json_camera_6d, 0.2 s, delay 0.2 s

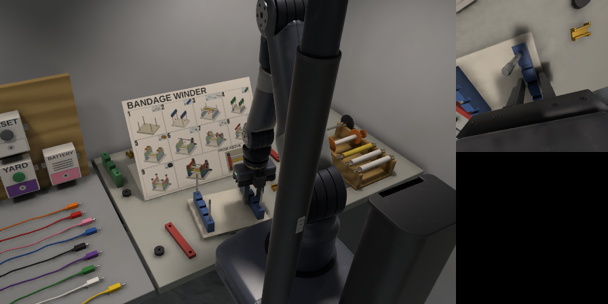R 70 134 1194, -3 81 59, 94 -18 30, 32. Base. Camera 851, 4 -81 -59
{"arm": {"position": [0.070, 0.134, 1.194], "rotation": [-0.346, -0.564, 0.750, 0.938, -0.179, 0.298], "gripper": 0.032}, "base": [0.000, 0.000, 0.000]}

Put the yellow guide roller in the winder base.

{"arm": {"position": [0.092, 0.100, 1.185], "rotation": [-0.272, -0.575, 0.771, 0.962, -0.136, 0.238], "gripper": 0.032}, "base": [0.000, 0.000, 0.000]}
